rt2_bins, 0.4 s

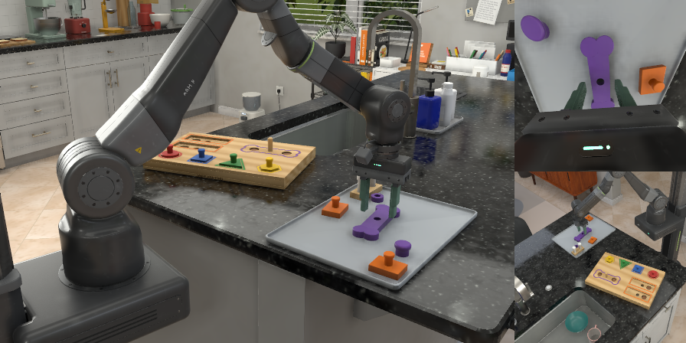R 604 -185 43, 0 0 -100, -34 94 0, 52. Base. Camera -248 -881 531, 56 75 -35, 80 -60 -1

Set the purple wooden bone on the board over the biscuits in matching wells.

0 128 128 121 128 128 128 134 128 128 128
